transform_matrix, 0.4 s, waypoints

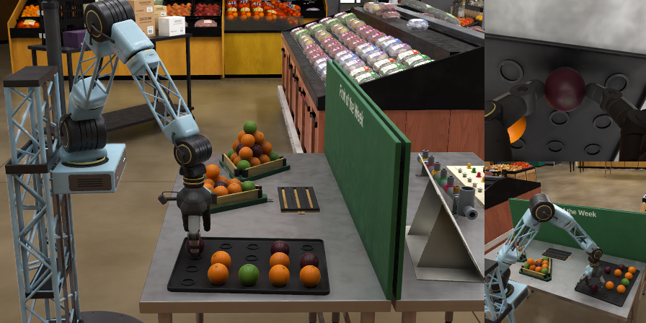R 445 -460 51, 0 0 -100, 4 100 0, 49, tips 0 -37 176, 30 112 167, 0 35 178, -30 112 167. Base. Camera 487 -2325 845, 5 96 -28, 100 -5 -1
matrix: -0.999 0.037 0.001 0.445 0.037 0.999 0.000 -0.460 -0.001 0.000 -1.000 0.051; gripper: 0.049; thumb: 0.000 -0.037 0.176; index: 0.030 0.112 0.167; middle: 0.000 0.035 0.178; ring: -0.030 0.112 0.167
base: 0.000 0.000 0.000

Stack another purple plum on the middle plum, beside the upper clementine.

matrix: -0.999 0.036 0.001 0.456 0.036 0.999 -0.001 -0.403 -0.001 0.000 -1.000 0.096; gripper: 0.034; thumb: 0.000 -0.032 0.175; index: 0.030 0.099 0.175; middle: 0.000 0.026 0.176; ring: -0.030 0.099 0.175
